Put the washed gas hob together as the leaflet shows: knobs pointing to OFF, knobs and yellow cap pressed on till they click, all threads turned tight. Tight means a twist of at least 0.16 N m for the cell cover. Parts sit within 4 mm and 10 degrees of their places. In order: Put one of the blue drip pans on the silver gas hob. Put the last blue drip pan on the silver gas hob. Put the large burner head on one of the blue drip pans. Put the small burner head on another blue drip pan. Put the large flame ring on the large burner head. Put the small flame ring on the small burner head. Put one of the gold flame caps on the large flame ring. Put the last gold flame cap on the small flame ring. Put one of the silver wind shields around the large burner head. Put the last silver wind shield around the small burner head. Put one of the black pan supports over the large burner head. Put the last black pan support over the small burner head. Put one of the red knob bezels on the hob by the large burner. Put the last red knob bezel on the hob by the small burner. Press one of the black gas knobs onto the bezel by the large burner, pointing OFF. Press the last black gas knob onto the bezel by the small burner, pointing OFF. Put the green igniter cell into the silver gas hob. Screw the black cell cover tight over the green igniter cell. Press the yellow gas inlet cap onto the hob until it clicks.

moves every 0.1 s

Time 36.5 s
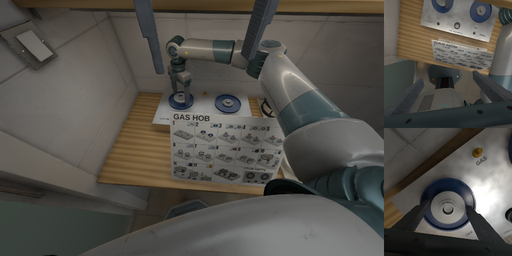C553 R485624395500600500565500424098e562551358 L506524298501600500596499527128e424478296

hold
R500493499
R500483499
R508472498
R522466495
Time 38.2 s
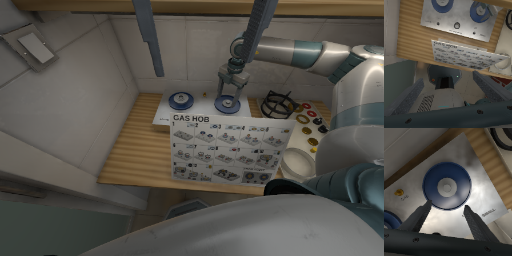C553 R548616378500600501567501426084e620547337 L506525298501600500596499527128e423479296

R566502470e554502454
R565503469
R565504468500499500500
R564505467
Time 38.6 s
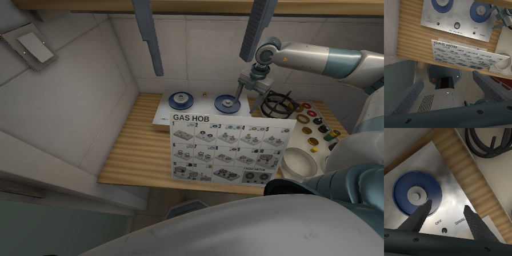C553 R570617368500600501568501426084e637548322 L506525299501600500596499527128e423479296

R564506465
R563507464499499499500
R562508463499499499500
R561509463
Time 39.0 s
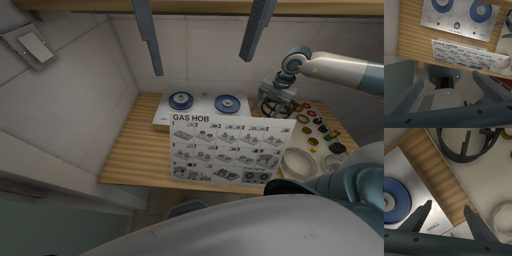C553 R590619357500600500569500427084e651550302 L506525299501600500596499527128e423479297

R561509462
R560509460500499500500
R560509459
R559508458e517502431
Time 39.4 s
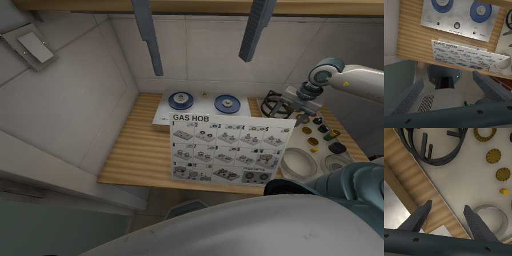C553 R610623345500600501569501428084e660550279 L505525299501600500596499527128e423479297

R558508457500499499500e513503432 Le502503501
R558509456e508503431
R557509455e505501433
R556509454e502499433
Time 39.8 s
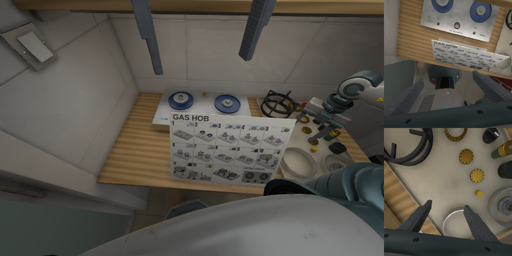C553 R628626331500600501570500428084e664551257 L505524299501600500596499527128e423479297

R555509453e498499436
R554509452499499500500e496498438
R553508450e493498440
R551508449e489500442
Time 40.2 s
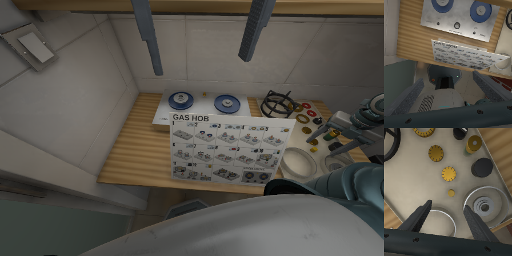C553 R646629316499600500570500429084e662550236 L505525299501600500596499527128e422479297

R549508449500499499500e488501444
R546508450
R540507455
R531505465
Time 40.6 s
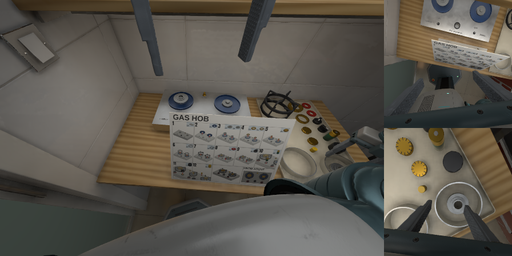C553 R661632301500600500571500430084e658550218 L505525299501600500596499527128e422479298

R520503476
R510501487
hold
hold
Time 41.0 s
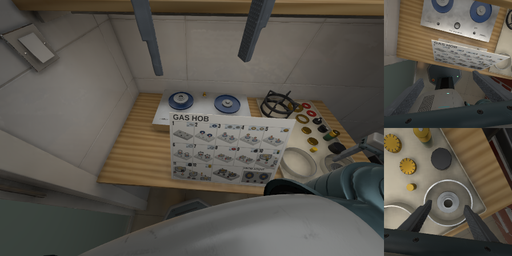C553 R664633297500600500571500430084e657549213 L505525299501600500596499527128e422479297

hold
hold
R499507499e501506501
R499516499e501509503 Le503502500
R499523499e501510503
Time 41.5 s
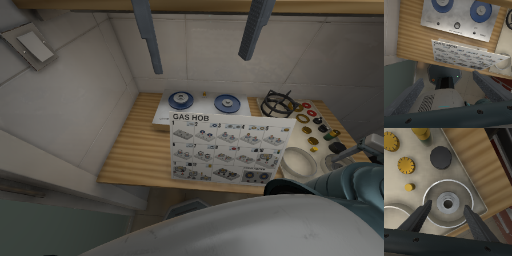C553 R664635297500600500571500430084e657550214 L505524299501600500596499527128e423479297

R500524499e502507506
R499520499e501507504 Le502501501
R499515499
R499509499
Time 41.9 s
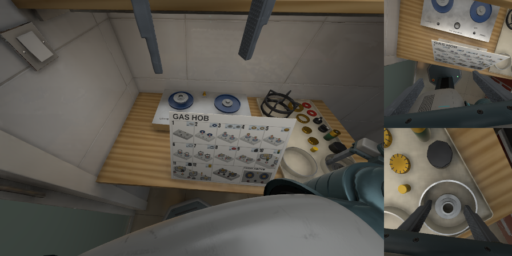C553 R664642297500600500571500430084e657552215 L505524299501600500596499527128e422479297

R500505499
hold
hold
hold
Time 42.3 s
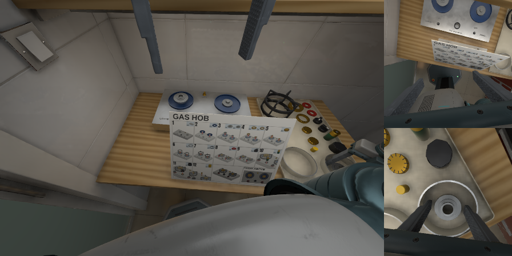C553 R664643297500600500571500430084e657553215 L505524299501600500596499527128e423479297

R499499499500499500470
hold
hold
hold
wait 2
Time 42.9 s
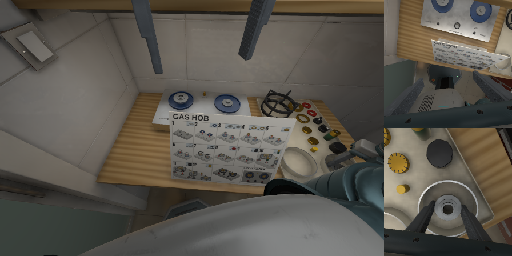C553 R664643297500600500572500430066e657552215 L505524299501600500596499527128e423479297

R499484499
R498468500e499493497
R492455508
R484452518
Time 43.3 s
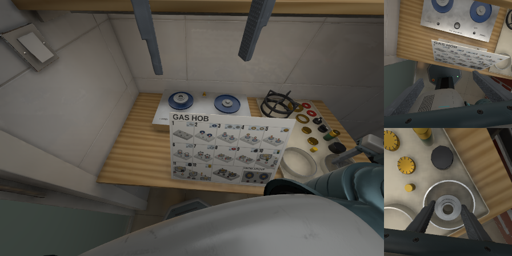C553 R663634298500600500572500430066e657551214 L505525299501600500596499527128e422479298

R473461531
R464472543e513498542
R456483549
R453488551
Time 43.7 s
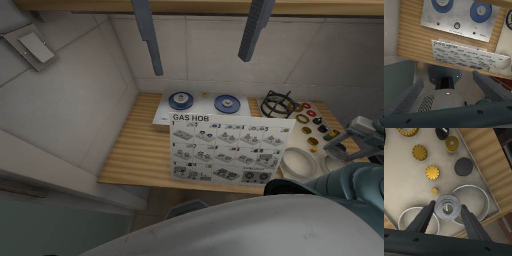C553 R652626312501600500572499430066e660549225 L505525299501600500596499527128e422479298

R451491550e511502561
R449491549e509504563
R448492549
R447492549
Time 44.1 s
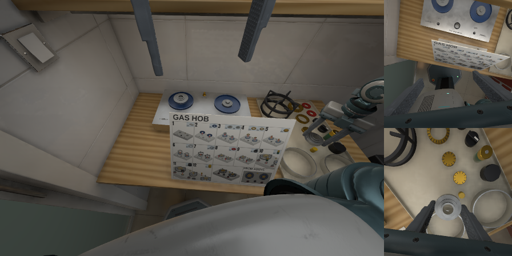C553 R636624328501600500572499430066e663550245 L505525299501600500596499527128e422479297

R446492548
R446492547
R445492545
R444491544
